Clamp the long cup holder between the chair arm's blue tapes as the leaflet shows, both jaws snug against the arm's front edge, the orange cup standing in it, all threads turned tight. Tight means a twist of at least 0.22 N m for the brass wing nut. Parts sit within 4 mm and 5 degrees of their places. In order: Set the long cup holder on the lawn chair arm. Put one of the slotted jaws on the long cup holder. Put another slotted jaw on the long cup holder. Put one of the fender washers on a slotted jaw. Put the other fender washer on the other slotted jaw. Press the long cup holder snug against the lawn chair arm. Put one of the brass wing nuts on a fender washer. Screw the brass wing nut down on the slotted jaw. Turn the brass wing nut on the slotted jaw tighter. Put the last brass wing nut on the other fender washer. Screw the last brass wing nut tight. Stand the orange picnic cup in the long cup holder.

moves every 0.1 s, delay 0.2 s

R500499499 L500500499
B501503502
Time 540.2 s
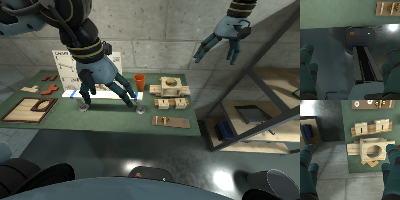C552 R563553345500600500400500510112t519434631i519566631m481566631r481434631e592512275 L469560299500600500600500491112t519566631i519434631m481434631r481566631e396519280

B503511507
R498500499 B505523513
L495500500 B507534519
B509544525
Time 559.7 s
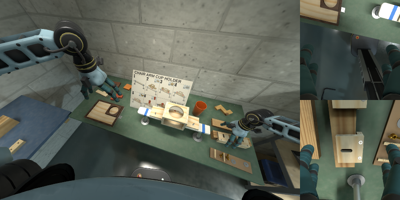C552 R617653303499600500477500403112t519434631i519566631m481566632r481434631e627555240 L449582320500600500600500491112t519566631i519434631m481434631r481566631e386534277

hold
hold
hold
L499499498
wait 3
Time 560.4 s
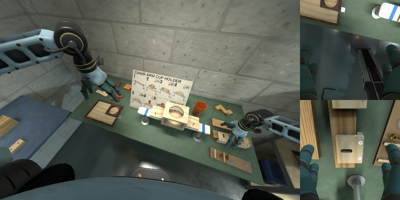C552 R617653303500600500477500403112t519434631i519566631m481566632r481434631e627555240 L449582320500600500600500491112t519566631i519434631m481434631r481566631e386534277

R499502499t500504500i500495500m500496500r500504500
R499505499t500505500m500495500r500505500
R499507499
R499507499t500504499i500496499m500497499r500504499
R499507499t500504500i500496500m500497500r500504500
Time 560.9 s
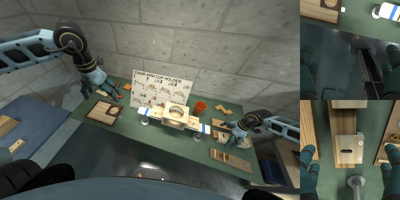C552 R617654303500600500477500403109t519437631i519563632m481563632r481437632e627555241 L449581320500600500600500491112t519566631i519434631m481434631r481566631e386534277

R499507499t500505500i500496500m500496500r500504500
R499507499t500505500i500495500m500496500r500505500
R499507499t500505500m500496500
R499507499t500505500i500496500m500496500r500504500
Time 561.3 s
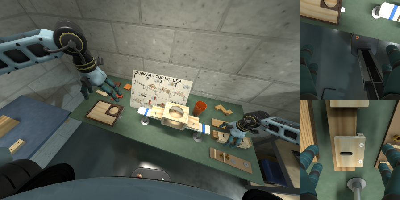C552 R617656303500600500477500403100t519442631i519558631m481559631r481442631e626556242 L449582320500600500600500491112t519566631i519434631m481434631r481566631e386534277

R499507499t500505500i500496500m500496500r500504500e499504503
R500507499t500505500i500496500m500496500r500504500e499505502
R500506499t500505500i500496500m500496500r500504500e499506503
R499504499t500505500i500496500m500496500r500504500
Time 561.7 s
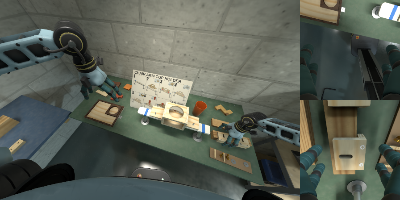C552 R617659303500600500477500403089t519449631i519554631m481554631r481447631e626556244 L449581320500600500600500491112t519566631i519434631m481434631r481566631e386534277

Rt500505500i500495500m500496500r500504500
Rt500505500m500496500r500504500
Rt500505500i500495500m500496500r500504500
Rt500505500i500495500m500496500r500504500
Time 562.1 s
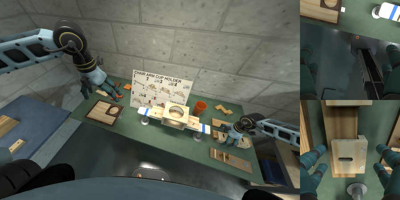C552 R617661303500600500477500403078t519455631i519549631m481550631r481451631e626558244 L449581320500600500600500491112t519566631i519434631m481434631r481566631e386534277

Rt500505500i500495500m500496500r500504500
Rt500505500i500495500m500496500r500504500
Rt500505500i500495500m500496500r500504500
Rt500505500i500495500m500496500r500504500
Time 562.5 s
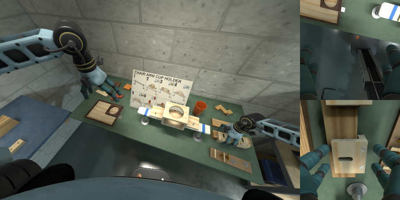C552 R617661303500600500477500403067t519460631i519544631m481546631r481455631e626558244 L449581320500600500600500491112t519566631i519434631m481434631r481566631e386534277

Rt500505500i500495500m500496500r500505500
Rt500505500i500495500m500496500r500505500
Rt500505500i500495500m500496500r500505500
Rt500501500i500499500m500495500r500505500
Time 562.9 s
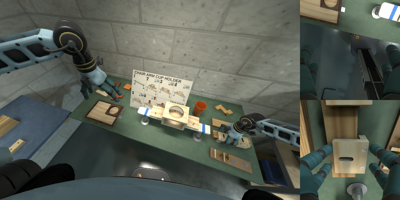C552 R617661303500600500477500403056t519466631i519539631m481542631r481459631e626558244 L449581320500600500600500491112t519566631i519434631m481434631r481566631e386534277

Rt500499500m500495500r500505500
Rm500495500r500505500
Rm500495500r500505500
Rt500501500m500499500r500501500
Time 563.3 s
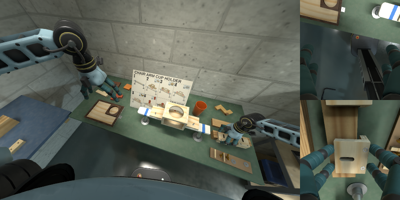C552 R617661303500600500477500403054t519468631i519538631m481537631r481465631e626558244 L449581320500600500600500491112t519566631i519434631m481434631r481566631e386534277

R500498499t500507499i500490499m500491499r500509499
R500491499t500513497i500481497m500482496r500518496
R500482500t500516496i500475495m500475494r500525493
R500473502
R501467504
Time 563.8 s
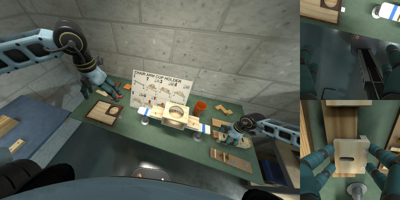C552 R617660303500600500477500403051t519469631i519536631m481535631r481467631e626558243 L449581320500600500600500491112t519566631i519434631m481434631r481566631e386534277

R501457508i500475495r500523494
R498448511
R487445513499501500500
R473447513
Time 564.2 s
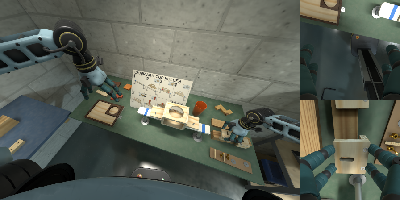C552 R617649305500600501477500403050t519470630i519536631m481534631r481468631e627555239 L449581320500600500600500491112t519566631i519434631m481434631r481566631e386534277

R461453513499501500500
R453458512
R448463511500501500500
R445465509
